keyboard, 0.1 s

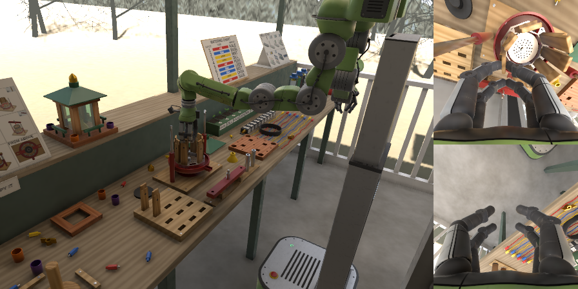R 770 584 1700, 0 100 0, -98 0 -18, 35, tips 18 -26 147, 18 26 147, -18 26 147, -18 -26 147. L -95 575 1203, 1 100 -2, 26 1 96, 2, tips 18 5 147, 18 -13 147, -18 -5 146, -18 6 146. Base. Camera 785, 2 44 90, 100 -5 0

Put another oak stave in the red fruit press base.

L> x2
